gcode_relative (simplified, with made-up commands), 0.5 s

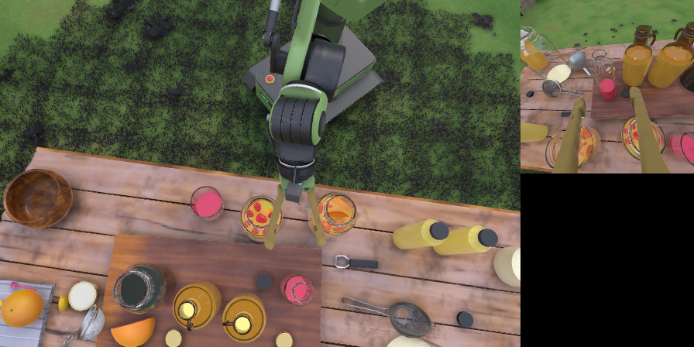R 761 627 231, 40 59 -70, 83 -55 2, 88. Camera 853 628 959, -16 -21 -97, -80 60 0

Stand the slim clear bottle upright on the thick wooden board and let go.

G91 G1 X-16.4 Y-24.5 Z14.4
